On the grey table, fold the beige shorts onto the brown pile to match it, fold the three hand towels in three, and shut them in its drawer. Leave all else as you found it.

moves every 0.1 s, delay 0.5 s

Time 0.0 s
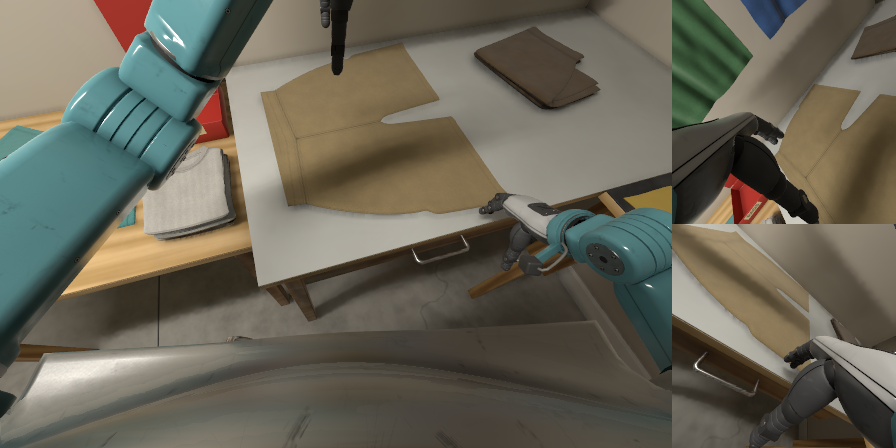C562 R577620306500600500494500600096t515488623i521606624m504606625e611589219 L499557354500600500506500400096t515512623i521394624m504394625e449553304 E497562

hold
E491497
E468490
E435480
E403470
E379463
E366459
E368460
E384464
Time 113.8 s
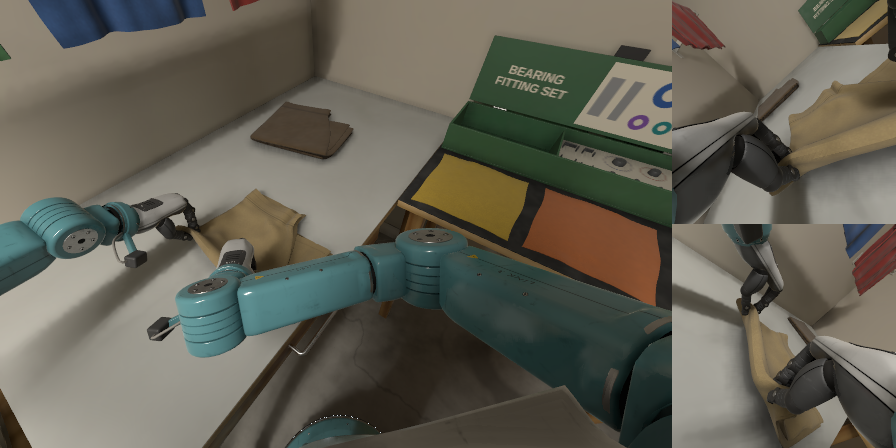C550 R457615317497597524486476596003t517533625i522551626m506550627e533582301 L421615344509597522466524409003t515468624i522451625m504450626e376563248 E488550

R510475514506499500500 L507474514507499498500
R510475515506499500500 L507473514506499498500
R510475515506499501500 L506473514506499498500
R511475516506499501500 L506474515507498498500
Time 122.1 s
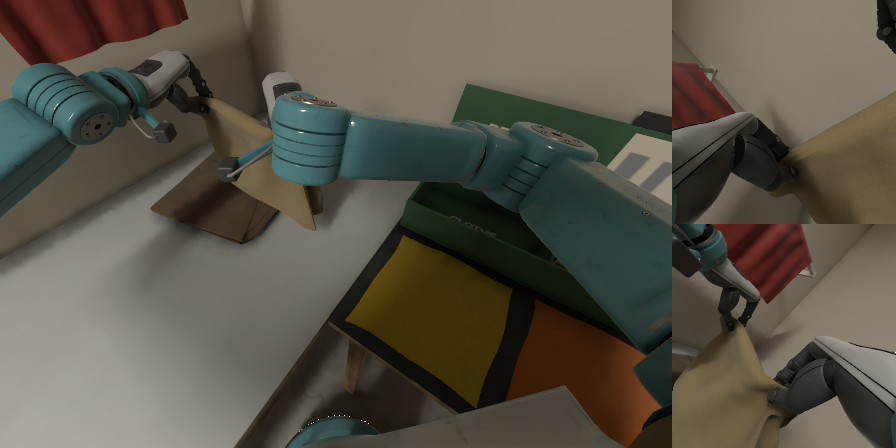C550 R478561354486581557481441579003t517533625i521550626m506551627e560554318 L438561376516577562480564426003t515467624i522450625m504449626e388558269 E488550

Re498504504 L500498500e498505503
Re497506505 Le497507504
Re497507505 Le497507504
Re496508506 L500498499e497509505
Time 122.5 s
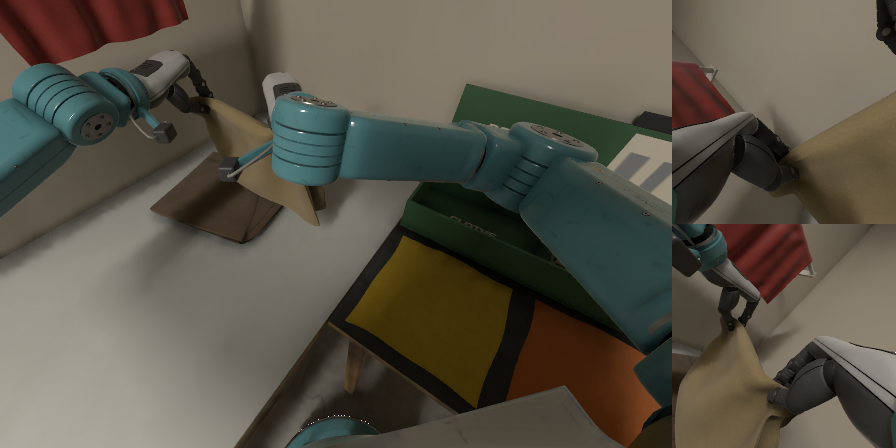C550 R478561354486581557481441579003t517533625i521550626m506551627e560554318 L438561376516577562480564426003t515467624i522450625m504449626e388558269 E488550

Re495508507 Le497510506
Re495510508 Le497511506
Re494510508 Le497511507
Re494510508 Le497511507
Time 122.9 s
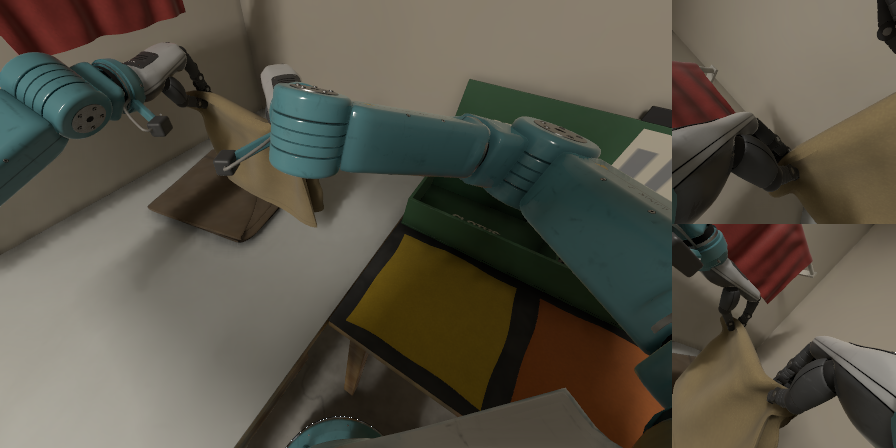C550 R478556352486581557481441579003t517533625i521550626m506551627e559553318 L439556375516577562480564426003t515467624i522450625m504449626e388556269 E488550

Re493509508 Le497511507
Re493509508 Le497511508
Re493509508 L500500500e498512508
Re494508507 Le498511507
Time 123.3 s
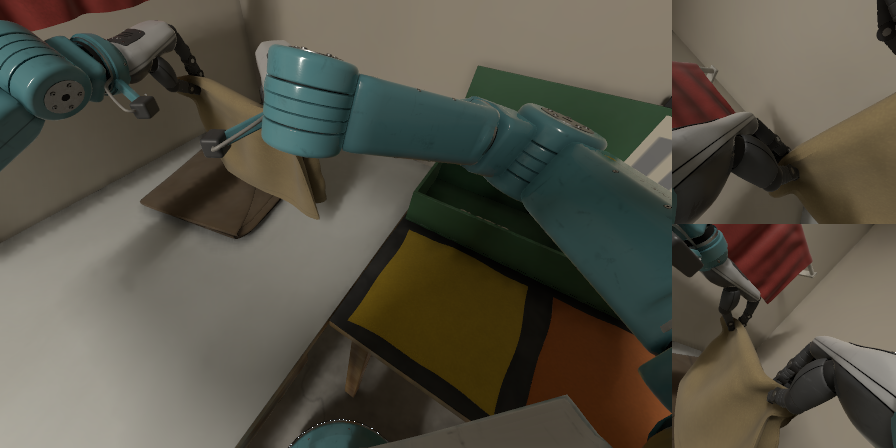C550 R479547348486581557481441579003t517533625i521550626m506551627e558548318 L439547371517577562480564426003t515467624i522450625m504449626e387552268 E488550

Re494507506 Le499509507
Re495506505 L500499499e499508506
R500501500e496505504 L500501500e499507505
Re498504503 Le499505503
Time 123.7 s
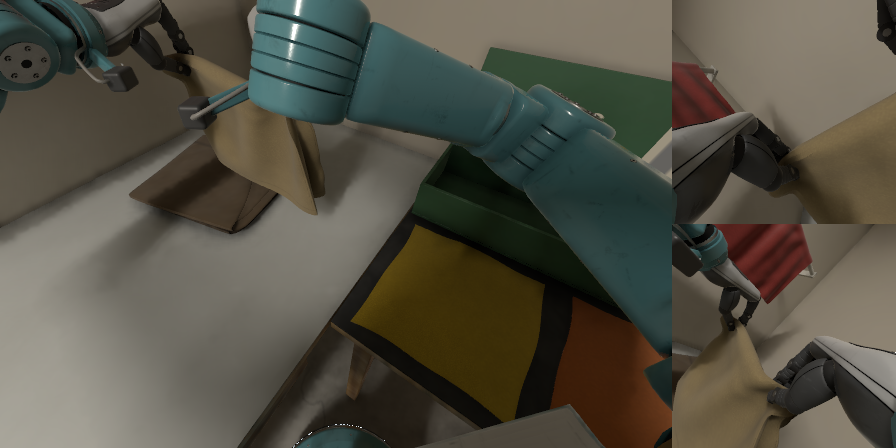C550 R480539345486581557481441579003t517533625i521550626m506551627e556544318 L440539368516577562480564426003t515467624i522450625m504449626e387548268 E488550

L500501500
hold
hold
hold
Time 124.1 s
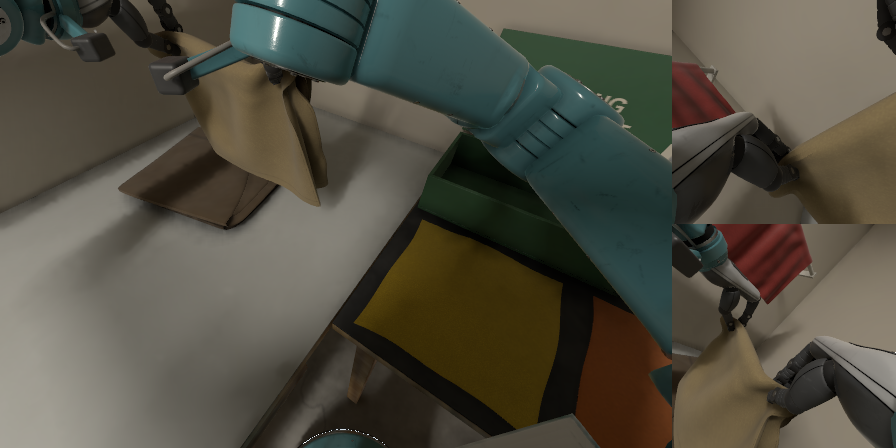C550 R480531341486581557481441579003t517533625i521550626m506551627e554539317 L441531364516577562480564426003t515467624i522450625m504449626e387544267 E488550

hold
hold
hold
hold
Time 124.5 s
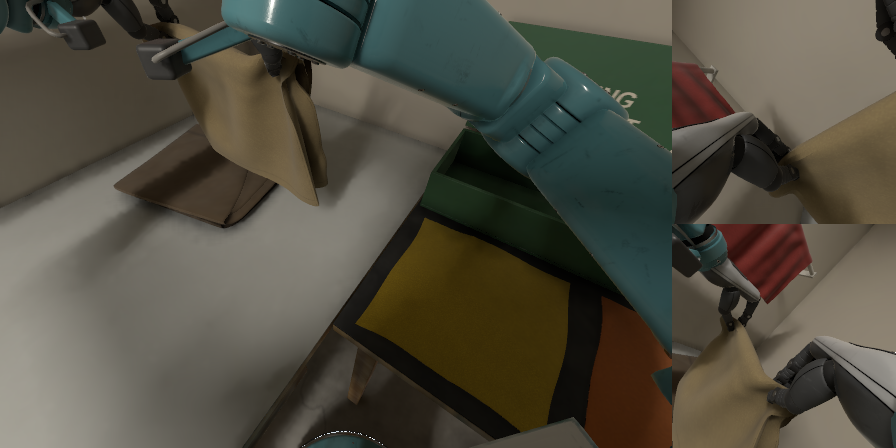C550 R481530341486581557481441579003t517533625i521550626m506551627e554538317 L441530364516577562480564426003t515467624i522450625m504449626e387544267 E488550

hold
hold
hold
hold
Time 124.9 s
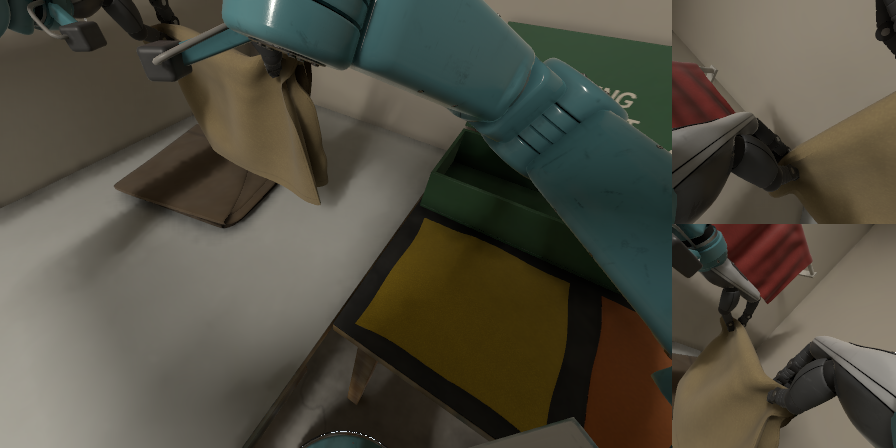C550 R481530341486581557481441579003t517533625i521550626m506551627e554538317 L441530364516577562480564426003t515467624i522450625m504449626e387544267 E488550

hold
hold
hold
hold
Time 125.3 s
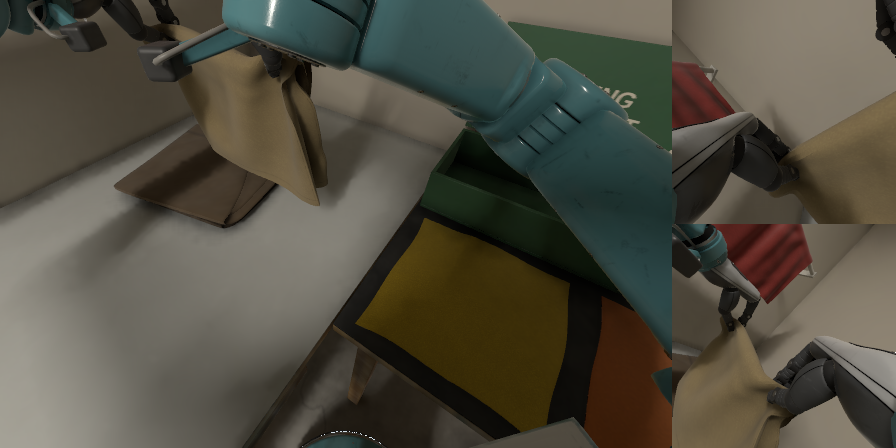C550 R481530341486581557481441579003t517533625i521550626m506551627e554538317 L441530364516577562480564426003t515467624i522450625m504449626e387544267 E488550

hold
hold
hold
hold
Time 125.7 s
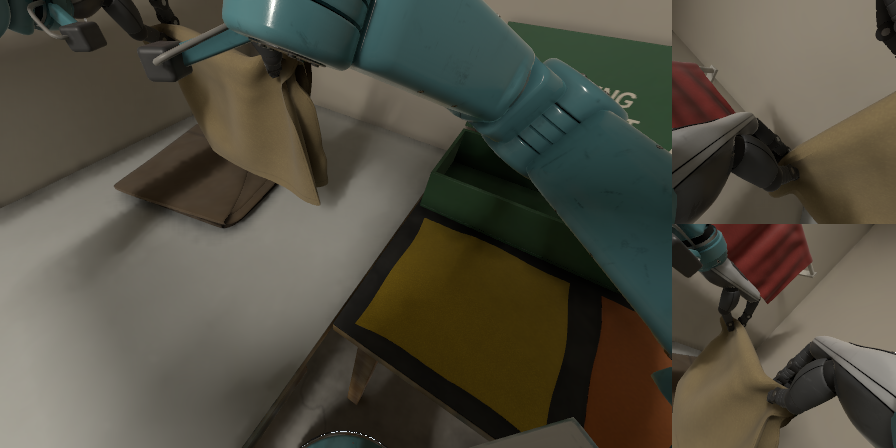C550 R481530341486581557481441579003t517533625i521550626m506551627e554538317 L441530364516577562480564426003t515467624i522450625m504449626e387544267 E488550

hold
hold
hold
hold
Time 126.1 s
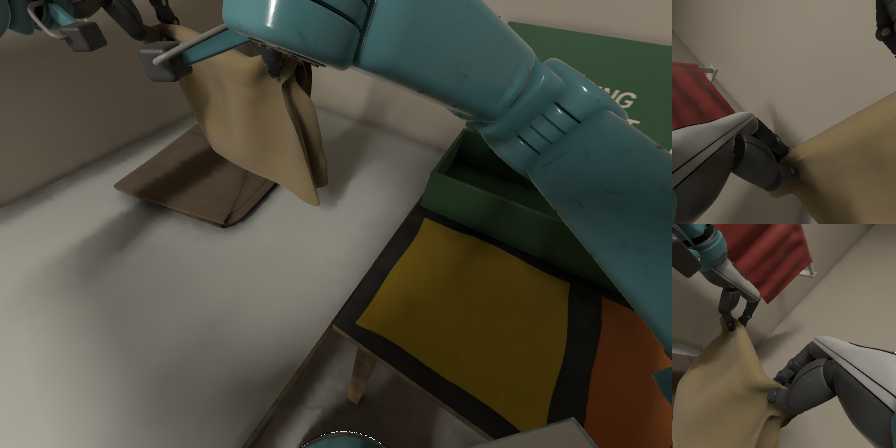C550 R481530341486581557481441579003t517533625i521550626m506551627e554538317 L441530364516577562480564426003t515467624i522450625m504449626e387544267 E488550

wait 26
R501500502501499500500 L500500502502500500500
R502501505503499501500 L500501505504499499500
R502502509504498501500 L500502508506498498500
R502503511505498501500 L499503509507498498500
R501503514506497502500 L499504511509498498500
R501503516507496502500 L498504513510498498500
R500504518508496502500 L497504515511497497500
R499503518508497502500 L496504516511497497500
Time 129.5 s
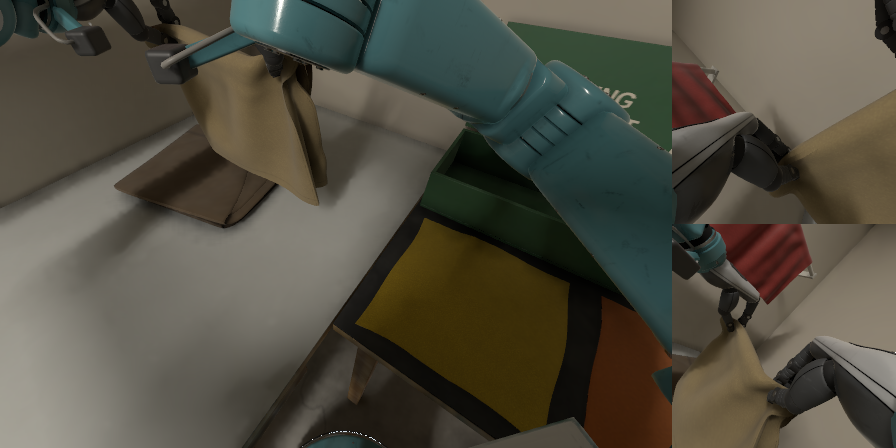C550 R481531343484579559480439576003t517533625i521550626m506551627e556540317 L441531366517574566482568429002t515467624i522450625m504449626e387546267 E488550

R498502519507497502500 L494504516509497498500
R497501520505497502500 L493502517507498499500
R496502521503498501500 L493501518505498499500
R494501521e500499501 L492502518502498499500
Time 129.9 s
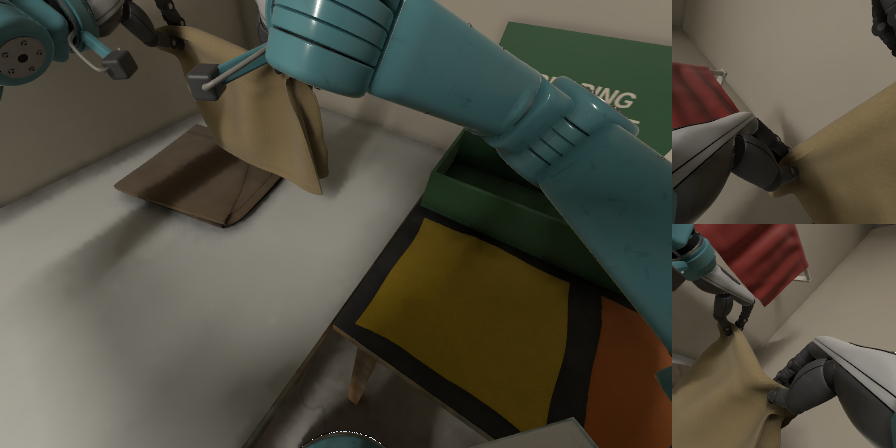C550 R481532349480573565479432570003t517533625i521550626m506551627e562544316 L440532371517565574485576437002t515467624i522450626m504449626e390553268 E488550

R492500522501499500500e497497501 L490501519501498500500
R491499523e495499501 L488500520500498500500
R490500523501498501500e493500500 L488499520500498500500
R489500524e491499500 L487500520500498500500
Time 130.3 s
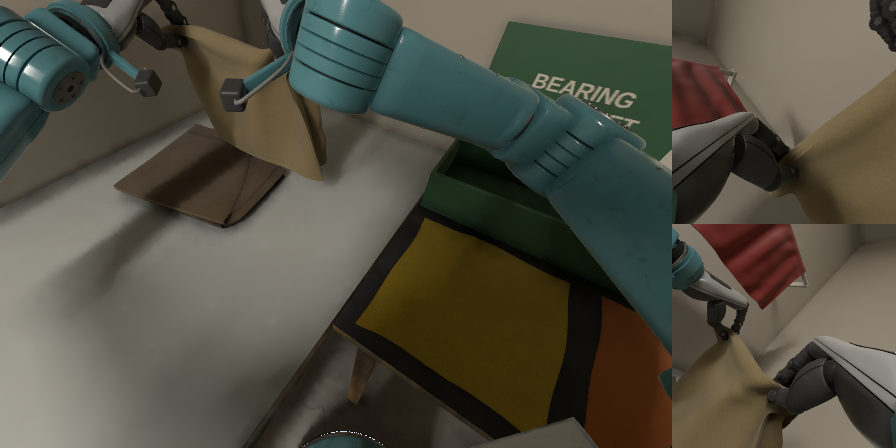C550 R479533359475567570478426563003t517533625i521550626m506551627e565547316 L437533380515555582490584446002t515467624i522450626m504449626e394558271 E488550

R487500525502499501500e488499500 L485500521501498500500
R486500525502499500500e486498501 L484501522
R485500526501499500500e484497500 L483501523500498500500
R484499526e482496499 L483500523
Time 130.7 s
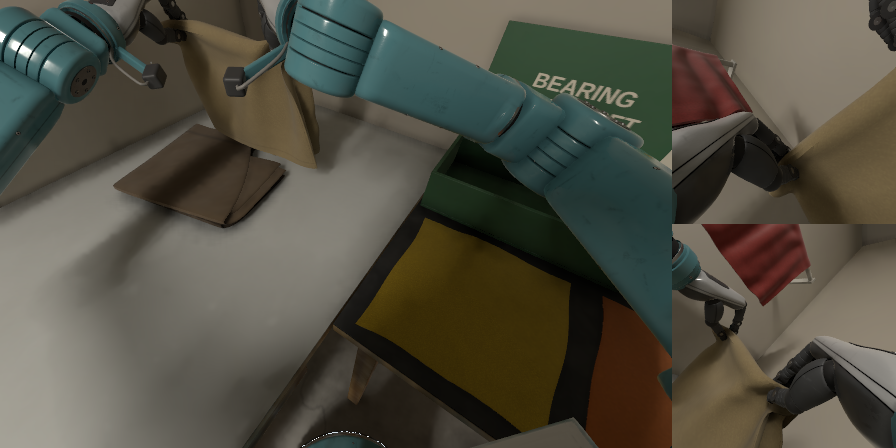C550 R475533369474567570477425562003t517533625i521550626m506551627e562546316 L433533388513555582492583445002t515467624i522450626m504449626e397555274 E488550

R484498524501499501500e481495499 L484499521
R485499522 L485500519501498500500
R488500518501499500500 L487499515
R491498513 L491501511500499500500
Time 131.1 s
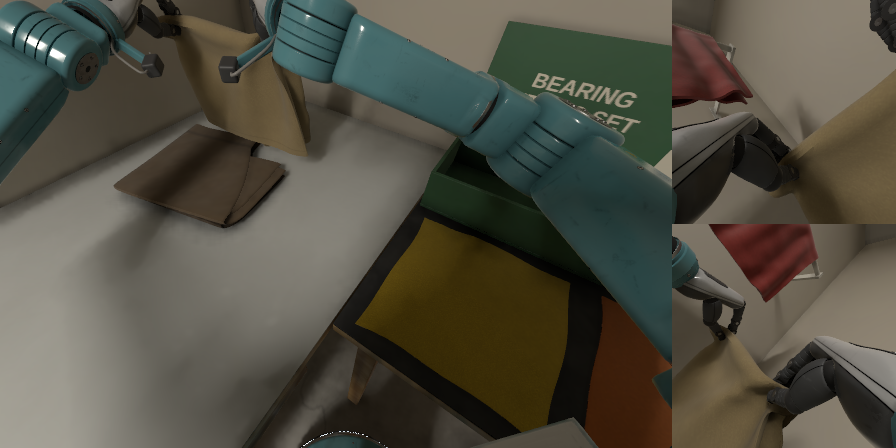C550 R470534379473566571476424561003t517533625i521550626m506551627e556545316 L427534396512555583493584446002t515467624i522450626m504449626e400548278 E488550

R492497509501499501500 L491499509500499500500
R493498509 L490501508
R495500508 L492497507
R497500504 L496497504500499500500
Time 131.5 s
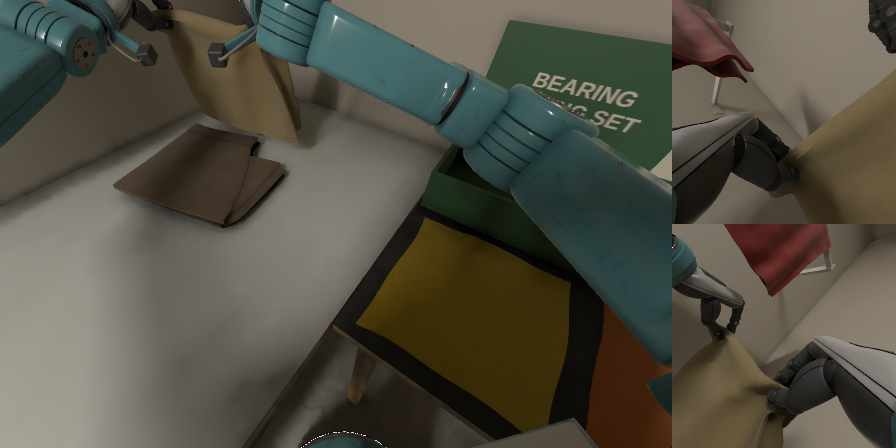C550 R463534389472565570476424561003t517533625i521550626m506551627e548543316 L421534405510555583494584445002t515467624i522450626m504449626e406538282 E488550

L499497501
R500499499
hold
hold
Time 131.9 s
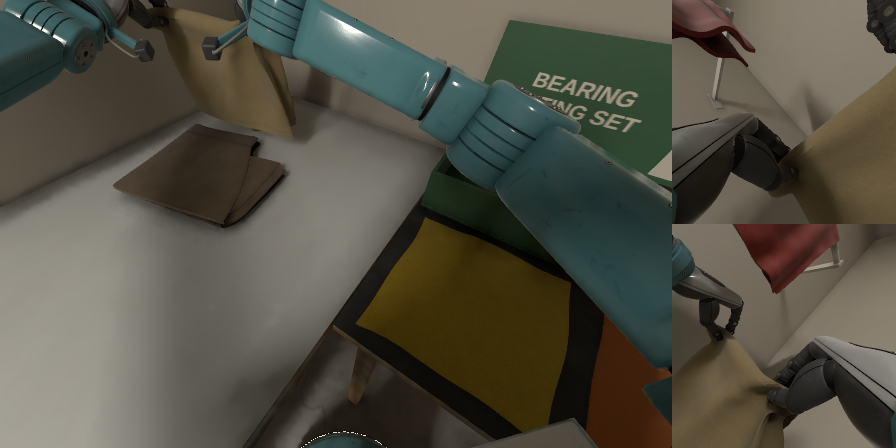C550 R460533393471565571476424560003t517533625i521550626m506551627e544542315 L416534409509555583494584446002t515467624i522450626m504449626e414529285 E488550

hold
hold
hold
R501499500
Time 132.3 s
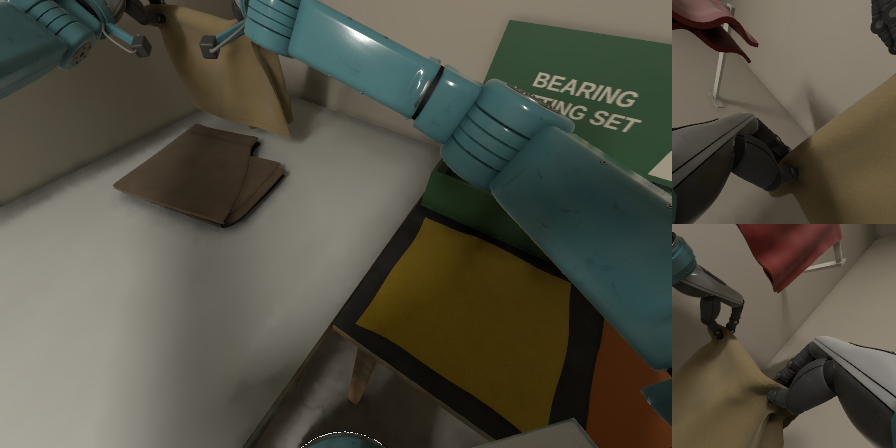C550 R460533394471565571476424560003t517533625i521550626m506551627e543542315 L416533409509555583495584446002t514467624i522450626m504449626e415529285 E488550

hold
hold
hold
hold
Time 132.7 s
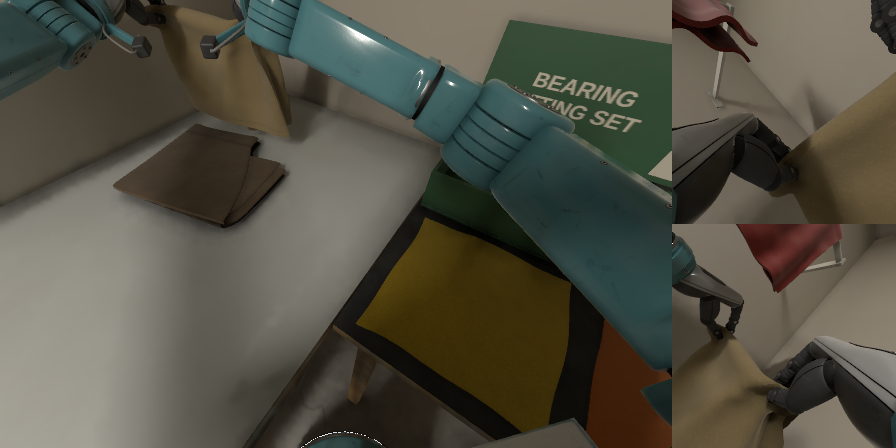C550 R460533394471564571476424560003t517533625i521550626m506551627e543542315 L416533409509555583495584445002t514467624i522450626m504449626e415529285 E488550

hold
hold
hold
hold
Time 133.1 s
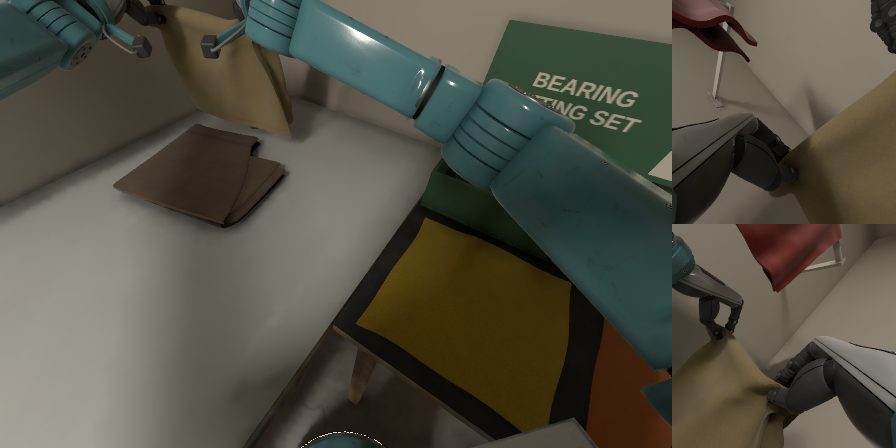C550 R460533394471565571476424560003t517533625i521550626m506551627e543542315 L416533409509555583495584445002t515467624i522450626m504449626e415529285 E488550

hold
hold
hold
hold
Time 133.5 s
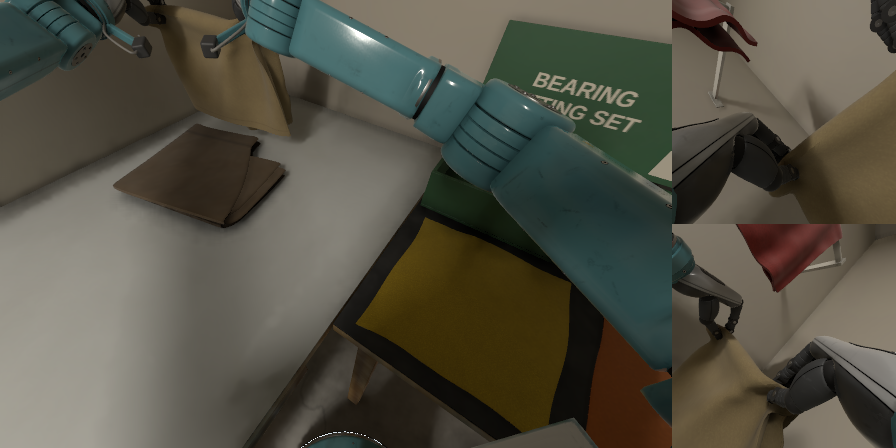C550 R460533394471564571476424560003t517533625i521550626m506551627e543542315 L416533409509555583495584445002t515467624i522450626m504449626e415529285 E488550

hold
R500502497 L498503497
R498505494500500499500 L498506495499500500500
R496508491499500499500 L497509492498500501500
